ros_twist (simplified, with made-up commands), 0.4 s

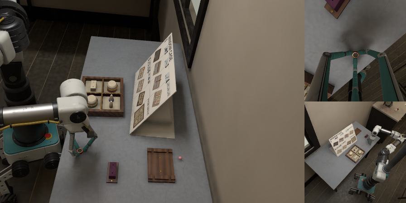R 204 -526 832, 0 0 -100, -99 15 0, 19, tips 0 -15 199, 15 8 199, -14 8 199. Base. Camera 124 -1174 1707, 36 64 -68, 92 -38 12

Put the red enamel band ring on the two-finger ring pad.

twist: {linear: {x: 0.011, y: 0.010, z: 0.082}, angular: {x: -0.01, y: 0.00, z: -0.01}}
gripper: {position: 0.004}
thumb: {thumb_x: 0.000, thumb_y: 0.000, thumb_z: 0.000}
index: {index_x: 0.000, index_y: 0.000, index_z: 0.000}
middle: {middle_x: -0.003, middle_y: 0.002, middle_z: 0.001}
cmd_vel: {linear: {x: 0.000, y: 0.000}, angular: {z: 0.000}}
